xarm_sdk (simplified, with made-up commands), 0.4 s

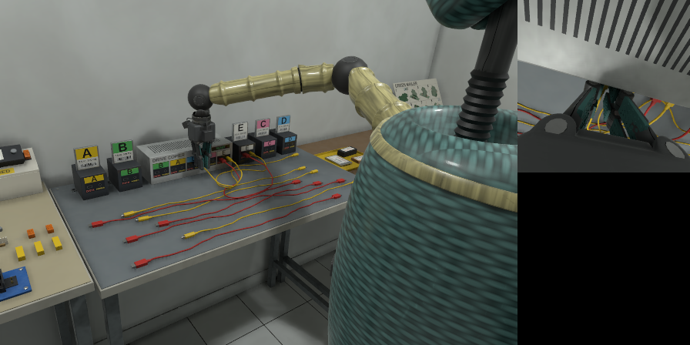R 786 -486 59, -2 1 -100, -49 -87 0, 11. Base. Camera 113 577 598, 36 -84 -41, -91 -42 6
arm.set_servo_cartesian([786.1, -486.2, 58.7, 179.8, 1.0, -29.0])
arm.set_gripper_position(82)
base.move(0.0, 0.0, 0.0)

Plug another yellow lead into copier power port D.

arm.set_servo_cartesian([788.0, -487.8, 58.9, 179.8, 0.6, -29.0])
arm.set_gripper_position(0)
base.move(0.2, 0.0, 0.0)
